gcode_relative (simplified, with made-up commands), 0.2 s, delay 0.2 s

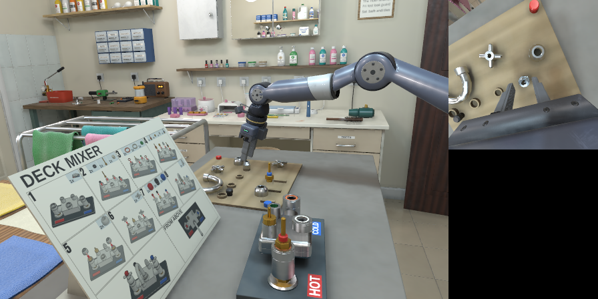R 779 -153 64, 26 -6 -96, -20 -98 0, 39. Base. Camera 473 920 416, 33 -90 -28, -94 -33 -4

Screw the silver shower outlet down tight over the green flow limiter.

G91 G1 X-0.4 Y-0.2 Z-9.5
